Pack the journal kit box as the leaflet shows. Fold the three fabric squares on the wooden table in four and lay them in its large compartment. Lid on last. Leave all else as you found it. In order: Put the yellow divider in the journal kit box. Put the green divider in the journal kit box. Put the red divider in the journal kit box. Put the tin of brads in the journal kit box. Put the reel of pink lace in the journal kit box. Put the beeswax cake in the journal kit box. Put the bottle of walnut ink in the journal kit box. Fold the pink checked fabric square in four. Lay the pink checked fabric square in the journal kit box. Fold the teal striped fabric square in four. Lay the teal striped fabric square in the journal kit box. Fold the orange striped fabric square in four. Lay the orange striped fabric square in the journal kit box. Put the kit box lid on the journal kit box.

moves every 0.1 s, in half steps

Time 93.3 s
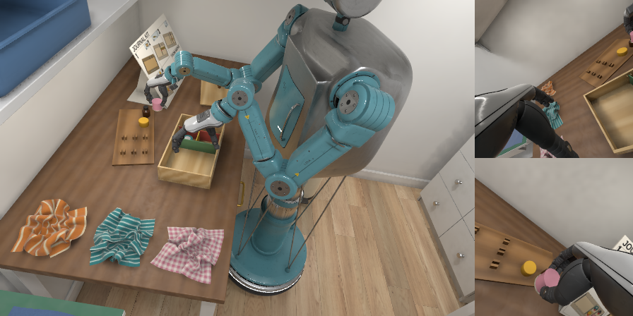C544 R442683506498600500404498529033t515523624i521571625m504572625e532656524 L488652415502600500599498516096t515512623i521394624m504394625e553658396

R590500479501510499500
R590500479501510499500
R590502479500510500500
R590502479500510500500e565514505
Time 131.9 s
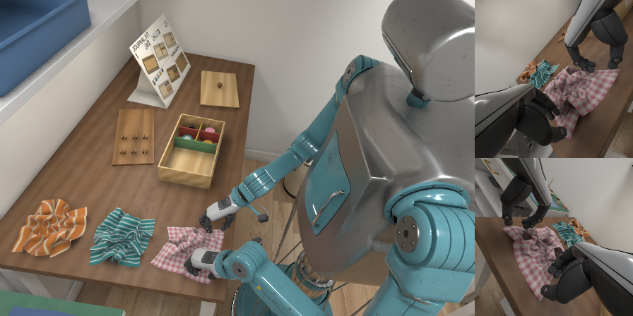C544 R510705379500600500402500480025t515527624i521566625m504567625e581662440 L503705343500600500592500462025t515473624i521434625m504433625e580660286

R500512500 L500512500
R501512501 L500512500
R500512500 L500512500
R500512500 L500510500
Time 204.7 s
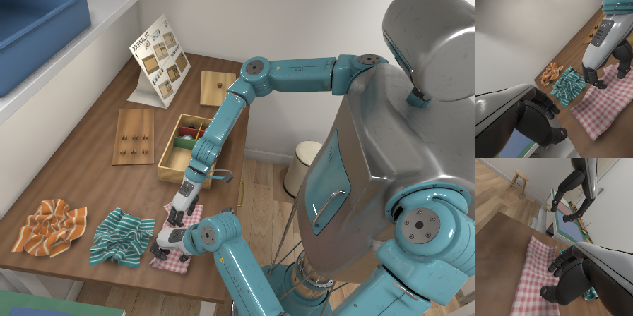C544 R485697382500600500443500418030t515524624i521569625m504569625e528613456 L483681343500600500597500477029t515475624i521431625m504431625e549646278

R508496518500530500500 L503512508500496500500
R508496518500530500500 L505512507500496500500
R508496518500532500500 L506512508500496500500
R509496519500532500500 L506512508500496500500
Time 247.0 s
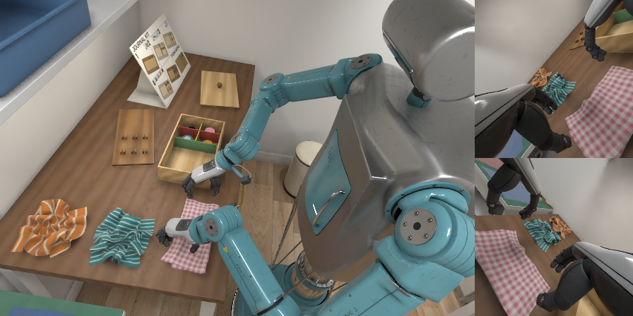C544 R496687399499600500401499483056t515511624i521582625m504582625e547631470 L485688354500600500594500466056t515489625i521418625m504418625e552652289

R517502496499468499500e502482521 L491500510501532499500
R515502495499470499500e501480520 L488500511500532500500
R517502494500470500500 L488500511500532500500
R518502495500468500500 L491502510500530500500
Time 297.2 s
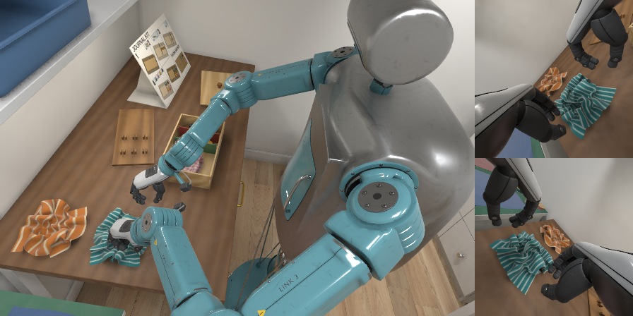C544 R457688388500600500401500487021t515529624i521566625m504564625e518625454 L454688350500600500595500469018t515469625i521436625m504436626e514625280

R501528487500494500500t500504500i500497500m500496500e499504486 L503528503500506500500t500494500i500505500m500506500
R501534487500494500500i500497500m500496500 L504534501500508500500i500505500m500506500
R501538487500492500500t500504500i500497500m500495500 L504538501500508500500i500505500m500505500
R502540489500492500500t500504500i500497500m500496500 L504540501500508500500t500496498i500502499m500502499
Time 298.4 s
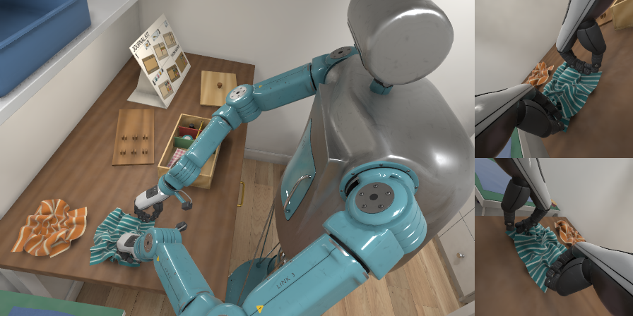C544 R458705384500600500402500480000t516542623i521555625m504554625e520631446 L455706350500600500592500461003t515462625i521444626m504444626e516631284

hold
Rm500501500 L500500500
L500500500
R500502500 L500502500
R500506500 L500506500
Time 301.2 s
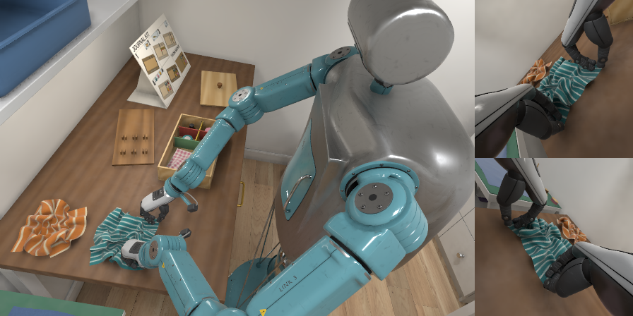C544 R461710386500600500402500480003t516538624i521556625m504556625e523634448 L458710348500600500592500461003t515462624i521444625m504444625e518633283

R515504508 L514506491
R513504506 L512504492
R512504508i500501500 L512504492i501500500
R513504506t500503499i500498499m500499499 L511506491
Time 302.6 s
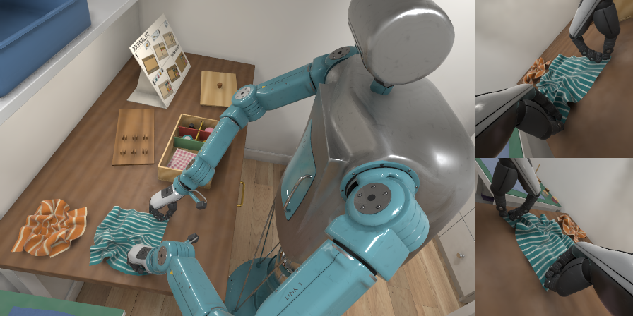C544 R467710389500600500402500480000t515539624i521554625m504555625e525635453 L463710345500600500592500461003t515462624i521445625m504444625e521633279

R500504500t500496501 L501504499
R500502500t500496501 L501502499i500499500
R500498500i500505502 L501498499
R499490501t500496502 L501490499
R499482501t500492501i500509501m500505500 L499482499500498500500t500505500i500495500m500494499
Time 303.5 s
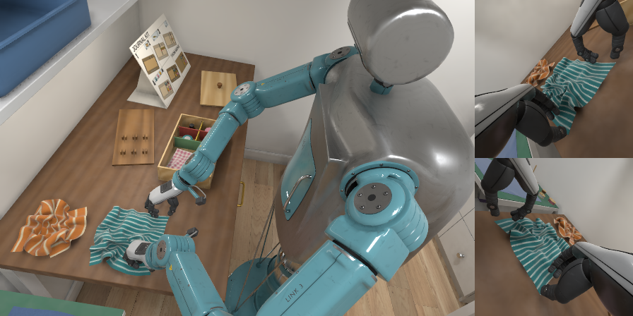C544 R466703389500600500402500483028t515525625i521569626m504568625e524633455 L462703345501600500594499465027t515474624i521432625m504432625e521631277

R490472499500512500500t500499500 L490472505500490500500
R490474499500510500500 L493474505500490500500
R492480500500508500500 L493480505500490500500
R493484499500506500500 L494486503500494500500
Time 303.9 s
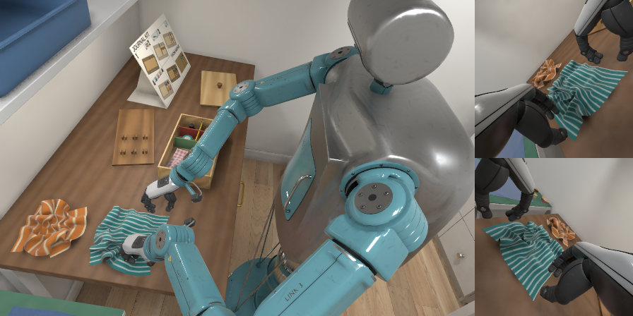C544 R464698389500600500401500490030t515524625i521569626m504569625e523632454 L460698346500600500596500472030t515476624i521431625m504431625e520630278

R496490499500504500500 L497490503500496500500
R497494500 L499494501
R500498500500502500500
R500500500
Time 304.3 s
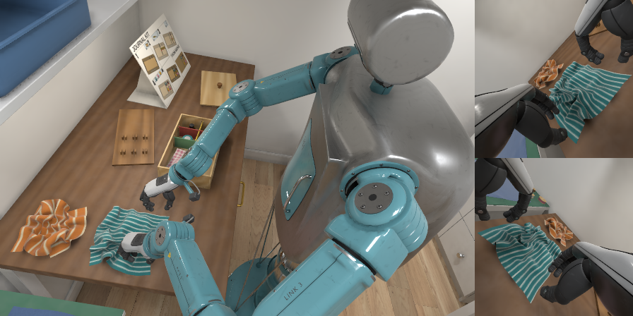C544 R464696389500600500400500492030t515524625i521569626m504569625e522632454 L460696347500600500596500474030t515476624i521431625m504431625e519630278

hold
hold
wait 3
R499504499 L497504500500498500500
R499510499 L494510500500494500500
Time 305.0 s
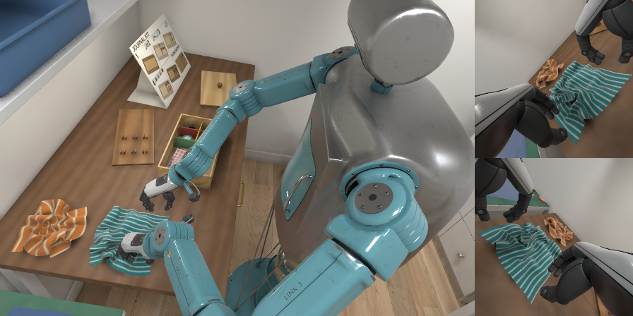C544 R464697388500600500400500492030t515524625i521569626m504569625e523632454 L460697347500600500597500475030t515476624i521431625m504431625e519630278

R498520496500504500500e498502487 L494520500500490500500
R500528494 L493528502500488500500
R497532494500504500500 L494532500500490500500
R498532496 L496530499
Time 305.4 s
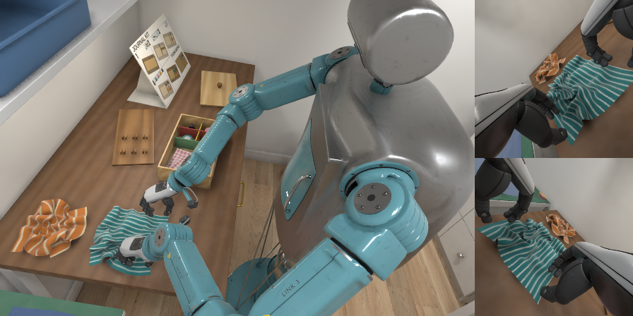C544 R463703387500600500400500495030t515524625i521569626m504569625e523633451 L458703347501600500598499482030t515476624i521431625m504431625e519633282

R500524500 L497522500
R500514500 L500514500
R500506500 L500508500
hold
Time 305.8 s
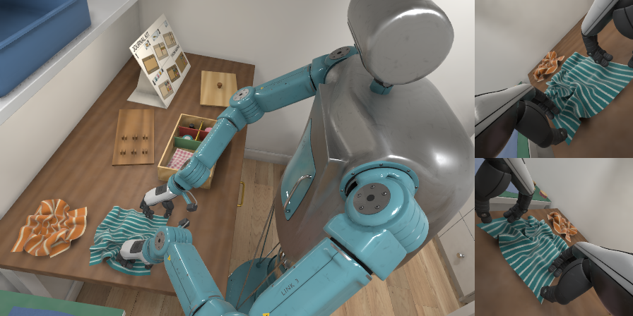C544 R463706387500600500400500495030t515524625i521569626m504569625e524635449 L458706347501600500598499482030t515476624i521431625m504431625e520635283

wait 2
R500502500
R500504500 L500502500
R500506500 L500506500
R500510500 L500510500
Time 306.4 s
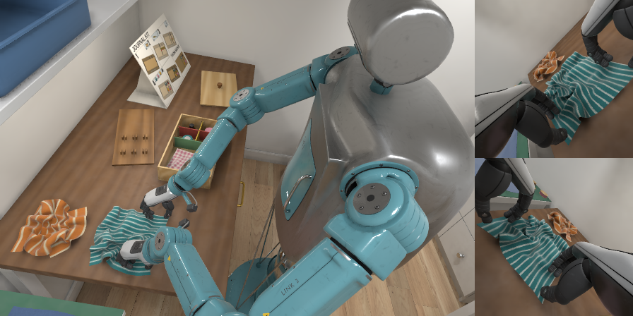C544 R463706387500600500400500495030t515524625i521569626m504569625e524635449 L458706347500600500598500482030t515476624i521431625m504431625e520635283

R500512500 L500512500499500501500e497500503
R500512500 L501512501
R500510500 L500510503
R500508500 L500508500
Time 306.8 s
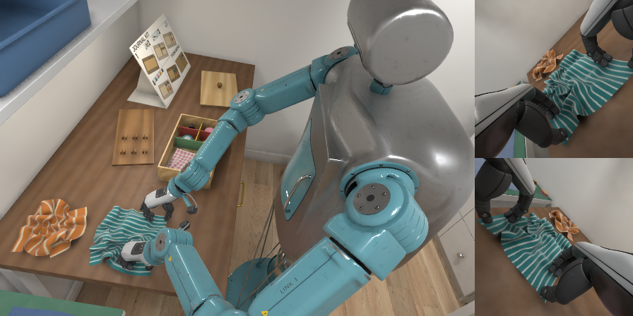C544 R463709387500600500400500495030t515524625i521569626m504569625e524636448 L458709347500600499598500482030t515476624i521431625m504431625e520636284

R500506500
hold
L500502500
hold
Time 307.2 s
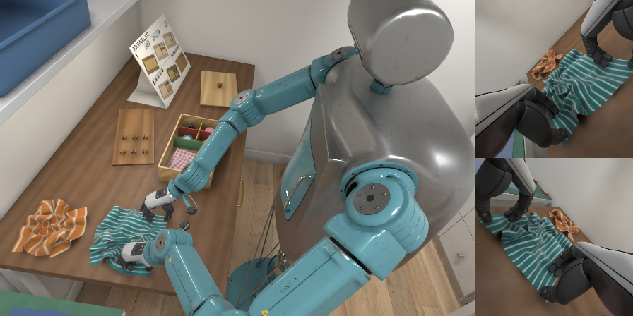C544 R463709387500600500400500495030t515524625i521569626m504569625e525636447 L458709347500600499598500482030t515476624i521431625m504431625e520636284

L500500500
hold
R500502500 L500502500
R500506500 L500506500
R500508500 L500508500
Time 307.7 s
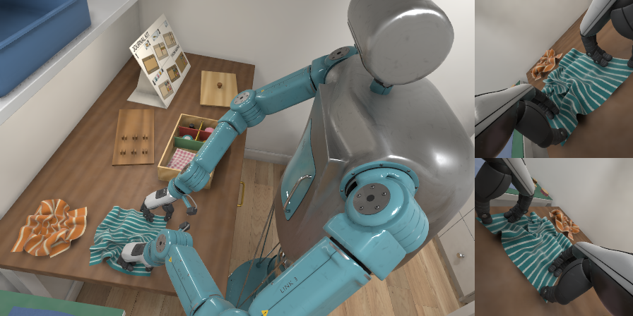C544 R463710387500600500400500495030t515524625i521569626m504569625e525636447 L458710347500600499598500482030t515476624i521431625m504431625e520636284

R501512501 L500510500
L500512500
R501510501t501502500i500498500 Lm500500501
Rt501503499i500497499 Lt500499500
Rt501511497i500492498m500497499 Lt501488498i500506499m500503499
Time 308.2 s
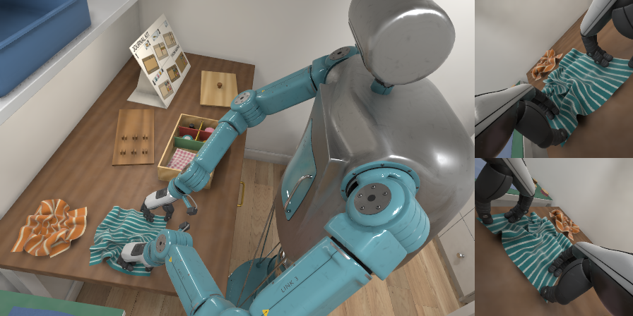C544 R463710387500600500400500495029t515525624i521568625m504569625e525636447 L458710347499600500598501482030t515477624i521432625m504432625e520636285

Rt502518496i500489497m500495499 Lt502479495i500512497m500506498
Rt502521494i500487496m500493498 L503510500t503475492i500516495m500508497
Rt502518494i500489496m500494498 Lt502482494i500512496m500507498
Rt501511496i500492498m500495499 L503506500t501491497i500507498m500505499
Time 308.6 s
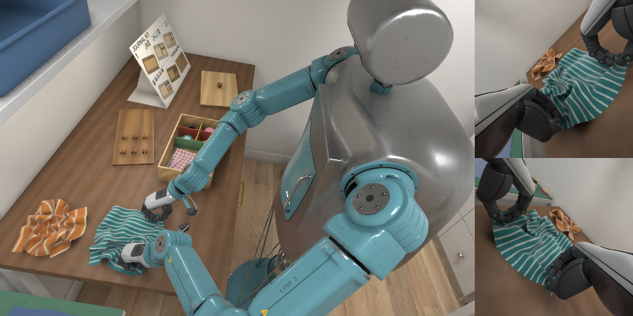C544 R463710387500600500400500495001t516543620i521557622m504562622e525637447 L458711347499600499598501482000t517457619i521443622m504440622e520637285

R501506501t501507498i499494499 L503508500t500494498i499506499m500503500
R500508500t500504499i499495499m500499501 Lt500496499i499505499
R500510500501502499500t500501500i500497500 L503510500t499499501i500503500m500501501
R501510501t500499501i500499500m500501501 Lt499502502i500501501m500500502
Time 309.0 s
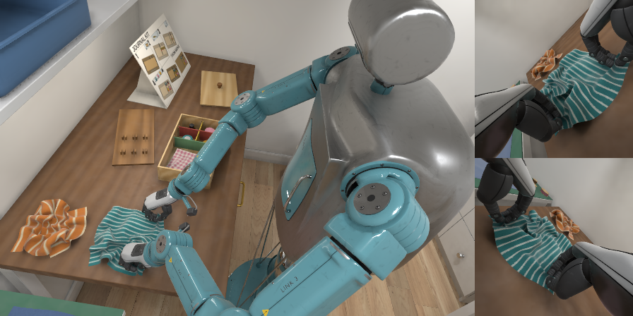C544 R463710387500600500400500496000t516543620i521556623m504560623e525637447 L458710347499600500598501482000t517458620i520444623m504442623e520637285

Rt500498501m500501501
Ri500499501m500500501 Li500501501m500500501
Rt501507498i500495499m500498500 Lt500495499i500504499m500502500
Rt502515494i500490496m500495499 Li500504499
Rt502517493i500489495 Lt501487495i500509497m500505499
Ri499489496m500496499 Lt502483492i500512495m500506498
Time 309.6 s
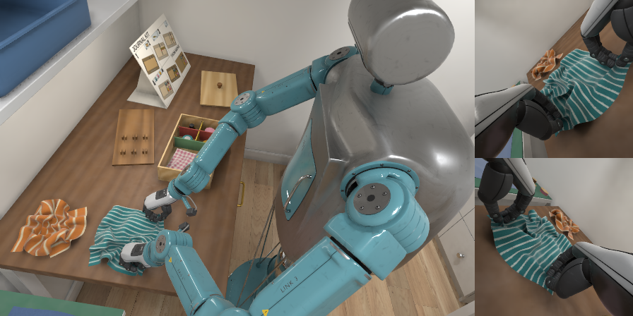C544 R463710387500600500400500496000t516542621i521555623m504557623e525637446 L458710347499600500598501482000t516459622i521445624m504444624e520637285

Rm500496499 Lt502482492
Rt502516493i499488496 Li499513495m501505498
Rt503517493m500496499 Lm501505498
Ri500487495m500495498 Lt501481492m501506498
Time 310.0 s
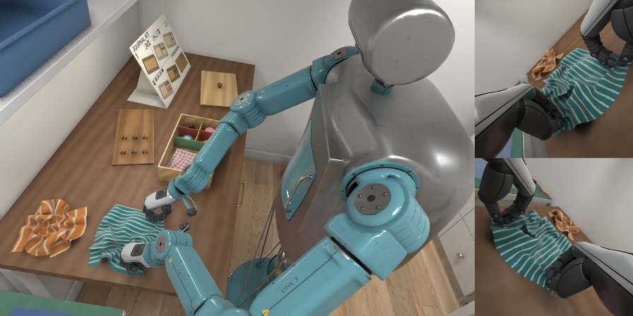C544 R463710387499600500400499496000t515542622i521554624m504556623e525637446 L458710347499600500598501482000t517459622i521445624m505445624e520637285

hold
Rt502518492 Li499514495
Ri498487495 Li499514494m500506497
Rm501497499 Lt501480491
Li498514494
Rt503518492
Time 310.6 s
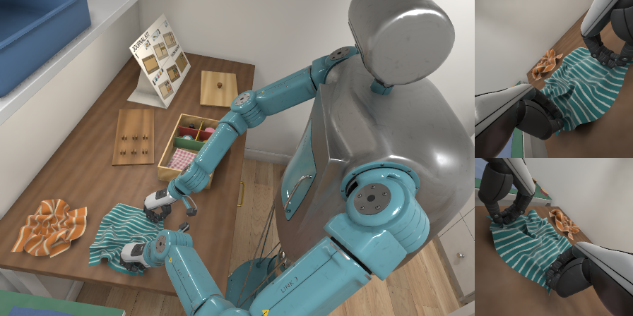C544 R463710387499600500400499496000t515543622i522554624m504554623e525637447 L458710347499600500598501482000t517459622i521446624m505446624e520637285

Ri498487495
Rm500496499 Lm500506497
R503510503 L504512498
R502506504t503519492i498486494 L504508498
R500498506 L501500499
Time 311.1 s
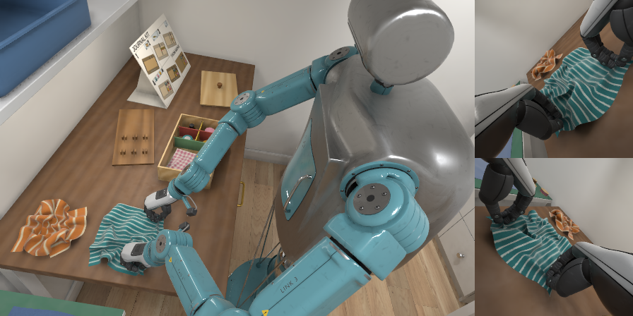C544 R463710387500600500400500496000t514543622i520554624m504553623e525637447 L458710347499600500598501482000t516459622i521446624m504446624e520637285

R498484509m500496498 L501486499
R495468509t504519491 L499468501
R492452509500498500500i500484493 L494452503501498499500m500506497
R488444511 L490444505
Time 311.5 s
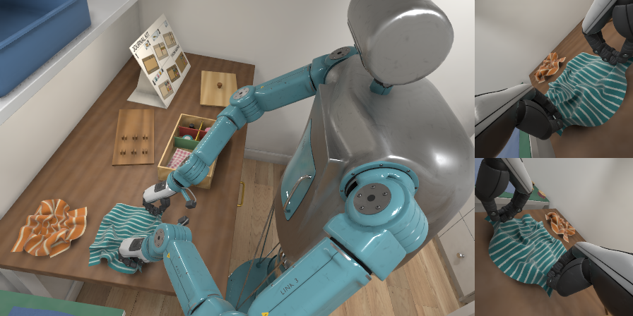C544 R462702389500600500400500495000t512544622i518554624m503553623e524635450 L457702347500600500598500483000t516459622i521446625m504447624e519634283

R485440513501500499500 L486440506
R480442517501504499500e483468519 L482440508499500499500
R477442517500504500500e482468516 L479444508499498499500
R474444520500504500500e485470513 L474444511
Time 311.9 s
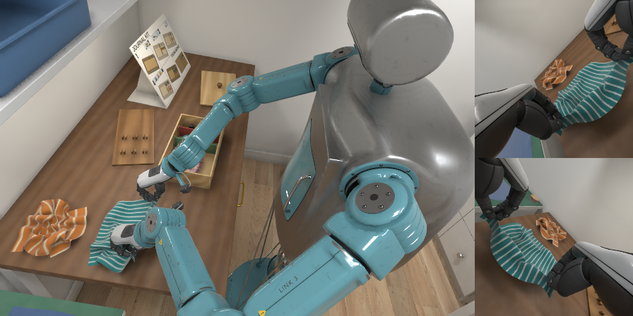C544 R458689393500600501400500497000t512544622i517554624m503553623e520628455 L453690349501600500599499484000t516459622i521446625m504447624e516630282

R471446520500506500500e485472511 L472444513501498499500
R470446518500506500500 L472446513500496500500
R471446520500504500500 L471448514500496500500e474476514
R471444520500504500500 L471444514
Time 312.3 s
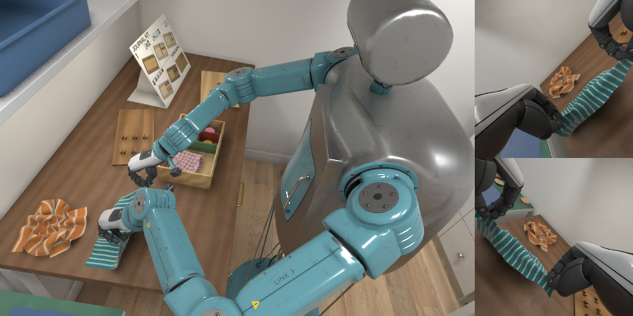C544 R451678397500600500400500501000t512544622i517554624m503553623e517622457 L447678352501600500599499486000t516459622i521446625m504447624e510625285

R471444520501506499500 L472444513500496500500
R473444518501506499500 L472444513
R474444517500506500500 L474444514500498500500
R474444517 L475444513500496500500
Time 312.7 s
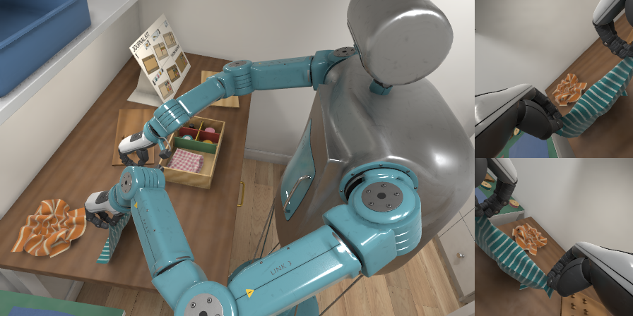C544 R446666401501600501400501505000t512544622i517554625m503553623e515616458 L441666354501600500599499488000t516459622i521446625m504447624e506620289

R477444514500504500500 L477444514
R478446515500506500500e489466501 L478446512500498500500
R482454511e492468500 L479454511500498500500
R486464509500504500500 L483464509500496500500
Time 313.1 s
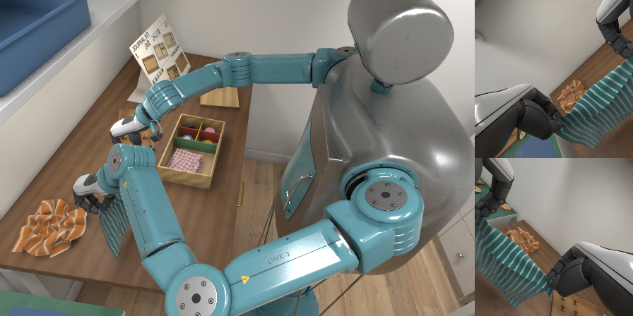C544 R441655403501600500400501508000t512544622i517554625m503553623e513610458 L437655357501600500600499490000t516459622i521446625m504447624e502615293

R490476505 L490476508
R493486505 L496486504
L497494500
R499498501
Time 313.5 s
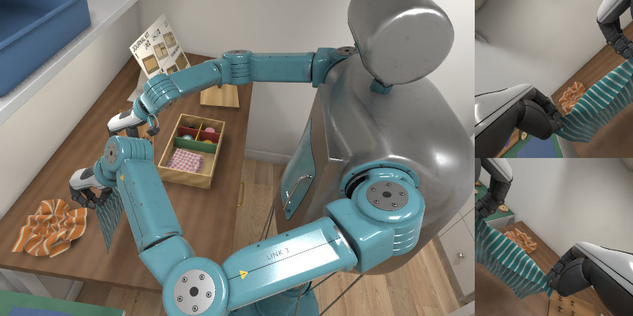C544 R440652404501600500400501509000t512544622i517554625m503553623e512608458 L436653358501600500600499491000t516459622i521446625m504447624e501614295

hold
hold
hold
hold
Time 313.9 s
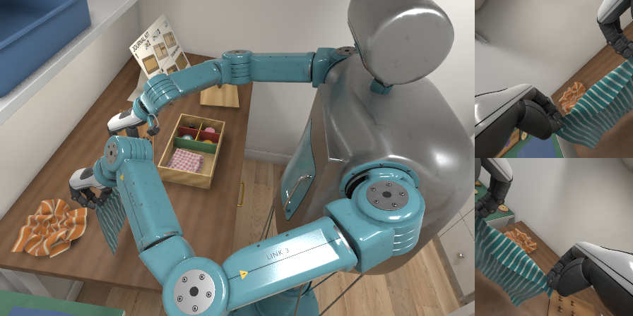C544 R440652404501600500400501509000t512544622i517554625m503553623e512608458 L436653358501600500600499491000t516459622i521446625m504447624e501614295

hold
hold
hold
hold
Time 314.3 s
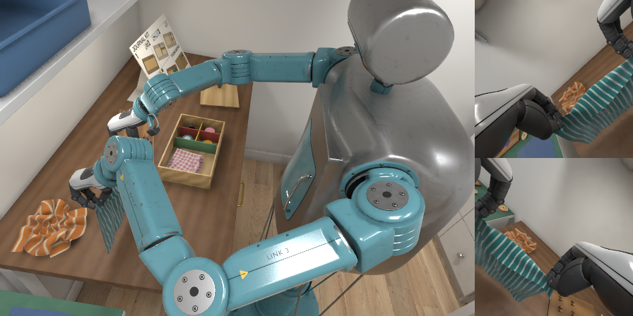C544 R440652404501600500400501509000t512544622i517554625m503553623e512608458 L436653358501600500600499491000t516459622i521446625m504447624e501614295

hold
hold
hold
hold
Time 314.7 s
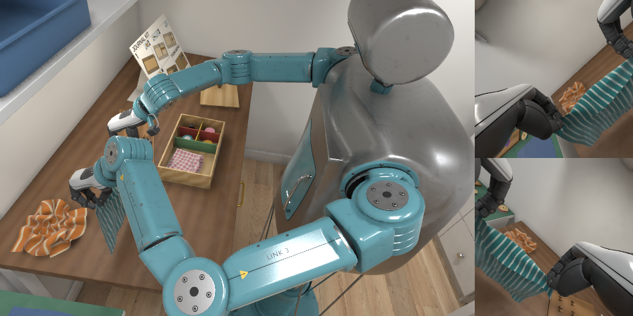C544 R440652404501600500400501509000t512544622i517554625m503553623e512608458 L436653358501600500600499491000t516459622i521446625m504447624e501614295

hold
hold
hold
hold
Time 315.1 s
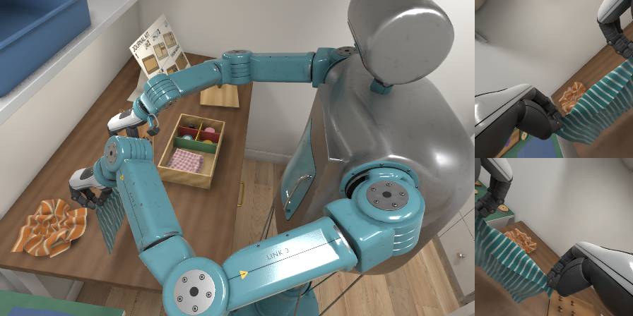C544 R440652404501600500400501509000t512544622i517554625m503553623e512608458 L436653358501600500600499491000t516459622i521446625m504447624e501614295

hold
hold
hold
hold
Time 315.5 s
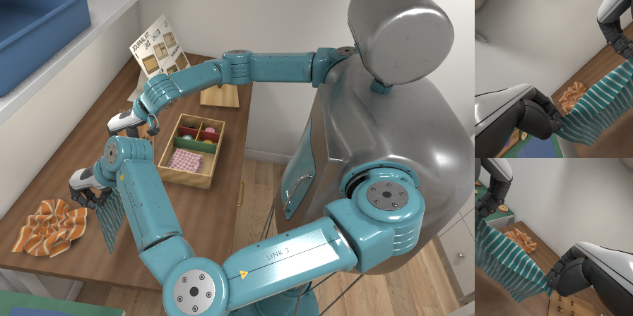C544 R440652404501600500400501509000t512544622i517554625m503553623e512608458 L436653358501600500600499491000t516459622i521446625m504447624e501614295

hold
hold
R499500504 L500500503
R499502510 L497502506
R498506517 L496506513499500501500
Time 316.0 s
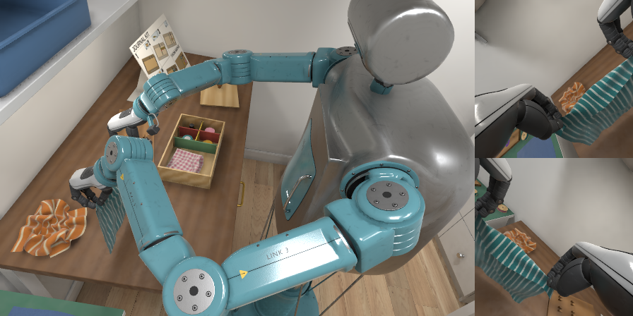C544 R440652405501600501400501509000t512544622i517554625m503553623e512608459 L436653358501600500600499491000t516459622i521446625m504447624e500614295

R497510524500502503500 L495510517
R497518530 L498516520
R501526528 L501524517500502500500
R511536515 L512534511
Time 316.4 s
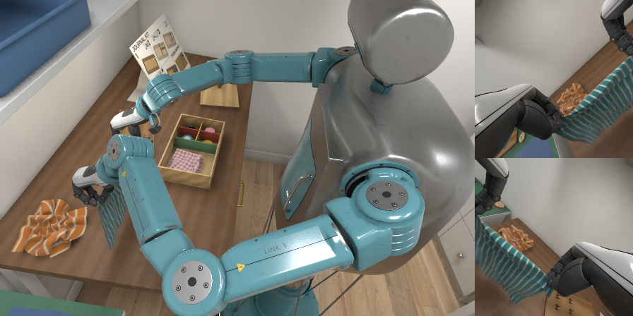C544 R440656411500600501400500510000t512544622i517554625m503553623e514610462 L435656362500600500600500491000t516459622i521446625m504447624e500615299

R520542505 L521542503
R531542498 L530540497
R537538495 L537538495e513516480
R539536495 L539536495
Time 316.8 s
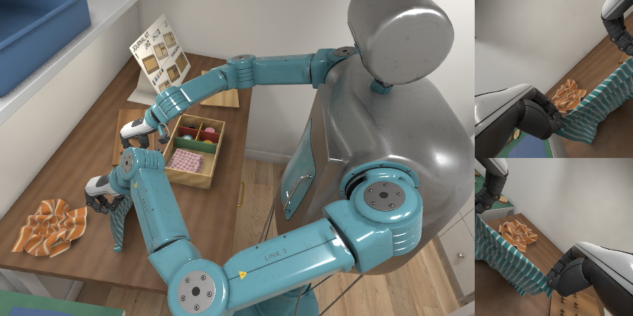C544 R446665411499600501400499510000t512544622i517554625m503553623e517615465 L441664362500600500600500490000t516459622i521446625m504447624e503620296

R538536497e515518516 L539536495
R540536498e515516516 L539536495
R541536497e515518513 L539538495
R539538495 L538538497
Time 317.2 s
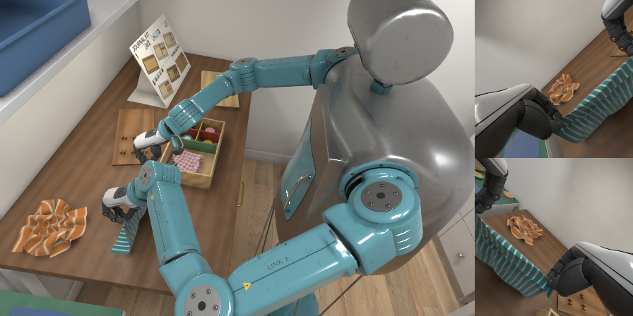C544 R454672410499600501400499510000t512544622i517554625m503553623e521620468 L449672361500600500600500490000t516459622i521446625m504447624e506624292

R538538497499500499500 L538536497
R538536497 L539536495
R538536497 L539536495
R539536495 L538536497
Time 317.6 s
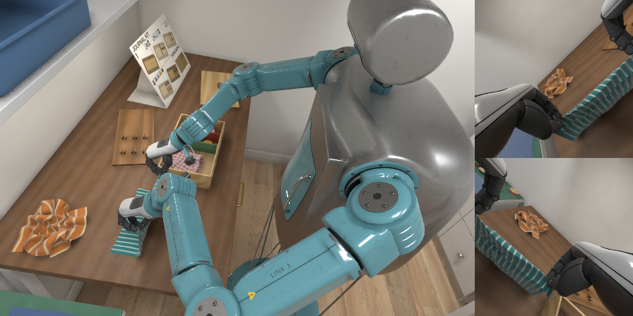C544 R462680409500600500400500510000t512544622i517554625m503553623e524625470 L458680360500600500600500490000t516459622i521446625m504447624e510628289

R541536497 L540536498
R538536497 L541536497
R538536497 L539536495
R538538497e516516503 L538536497
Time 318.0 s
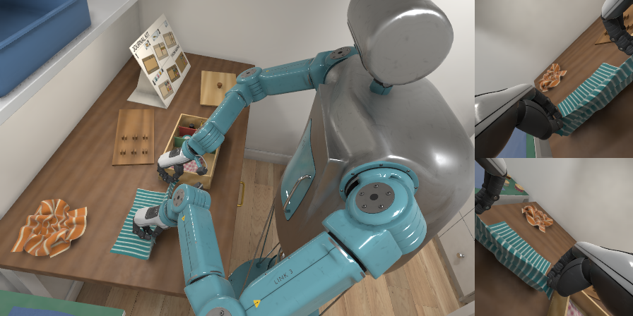C544 R471688408500600500400500510000t512544622i517554625m503553623e528630471 L466688359500600500600500490000t516459622i521446625m504447624e515633287

R541538497e516516503 L538538497
R538536497 L539538495
R539536495 L539536495e517514494
R538536497 L539536495e515512495
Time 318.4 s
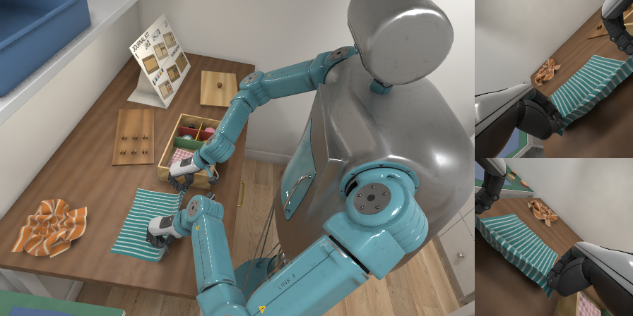C544 R479696408500600500400500510000t512544622i517554625m503553623e532633472 L475696359500600500600500490000t516459622i521446625m504447624e519636286

R540536498 L538536497
R541532497 L540532498
R539528495 L541526497
R535522497 L537520495
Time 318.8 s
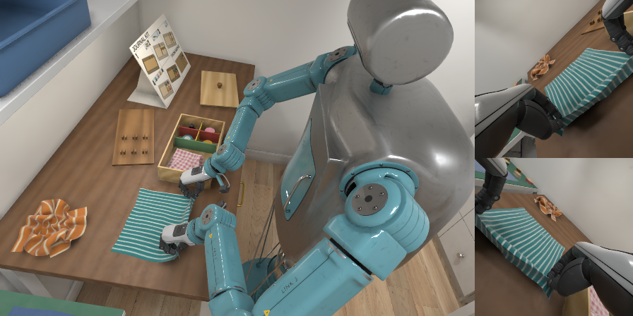C544 R488703407500600500400500510000t512544622i517554625m503553623e537638472 L483702358500600500600500490000t516459622i521446625m504447624e523639284

R528514499 L530514497
R520508499 L520510499
R513506498 L511506499
hold
